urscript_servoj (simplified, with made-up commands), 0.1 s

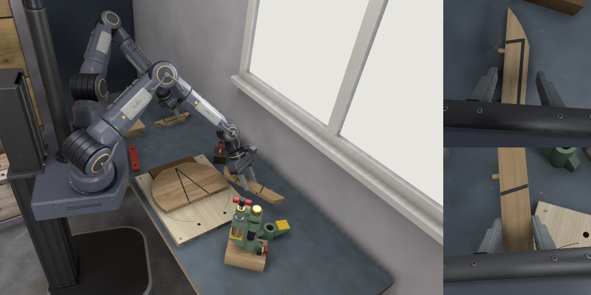R joints -40 75 -55 82 3 27 67, 622 -209 89, 36 -44 -83, -78 -63 0, 40. L joints 67 46 48 121 -115 41 83, 431 380 55, 39 15 -91, 36 -93 0, 56. Torso joints 586. Base. Camera 173 -1098 1020, 26 74 -61, 96 -27 9
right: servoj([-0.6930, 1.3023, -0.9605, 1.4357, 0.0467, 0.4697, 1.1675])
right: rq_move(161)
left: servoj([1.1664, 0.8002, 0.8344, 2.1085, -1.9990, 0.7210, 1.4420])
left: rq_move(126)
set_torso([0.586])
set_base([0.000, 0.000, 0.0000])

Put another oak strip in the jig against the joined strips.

right: servoj([-0.7160, 1.2093, -0.9224, 1.6209, -0.0115, 0.2781, 1.0465])
right: rq_move(254)
set_base([0.000, 0.000, 0.0002])
